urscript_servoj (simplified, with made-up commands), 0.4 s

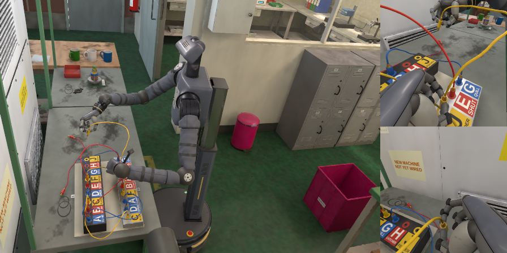R joints 43 10 -46 84 50 -51 36, 590 106 154, -13 64 -76, 94 33 12, 1, tips 18 35 106, 24 56 108, 7 45 63, -10 43 56, -22 41 51. L joints -4 36 12 100 89 -85 -17, 397 277 70, -32 -58 -74, -86 51 -2, 2, tips 17 -34 107, 18 -57 109, 6 -45 61, -10 -43 55, -22 -43 50. Torso joints 780. Base. Camera 300 1572 1237, -15 -82 -55, -99 9 14
right: servoj([0.7572, 0.1808, -0.7952, 1.4721, 0.8724, -0.8983, 0.6215])
right: rq_move(252)
right: set_thumb([0.018, 0.035, 0.106])
right: set_index([0.024, 0.056, 0.108])
right: set_middle([0.007, 0.045, 0.063])
right: set_ring([-0.010, 0.043, 0.056])
right: set_little([-0.022, 0.041, 0.051])
left: servoj([-0.0729, 0.6235, 0.2115, 1.7521, 1.5475, -1.4769, -0.2953])
left: rq_move(249)
left: set_thumb([0.017, -0.034, 0.107])
left: set_index([0.018, -0.057, 0.109])
left: set_middle([0.006, -0.045, 0.061])
left: set_ring([-0.010, -0.043, 0.055])
left: set_little([-0.022, -0.043, 0.050])
set_torso([0.780])
set_base([0.000, 0.000, 0.0000])

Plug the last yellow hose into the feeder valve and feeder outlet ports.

right: servoj([0.7572, 0.1807, -0.7951, 1.4712, 0.8719, -0.8980, 0.6209])
right: rq_move(255)
right: set_thumb([0.023, 0.046, 0.100])
right: set_index([0.021, 0.046, 0.101])
right: set_little([-0.021, 0.041, 0.051])
left: servoj([-0.0643, 0.6168, 0.2044, 1.7169, 1.5636, -1.4847, -0.3055])
left: rq_move(255)
left: set_thumb([0.019, -0.048, 0.100])
left: set_index([0.022, -0.043, 0.101])
left: set_middle([0.006, -0.046, 0.062])
left: set_ring([-0.010, -0.043, 0.056])
left: set_little([-0.022, -0.043, 0.051])
set_base([0.000, 0.000, -0.0001])
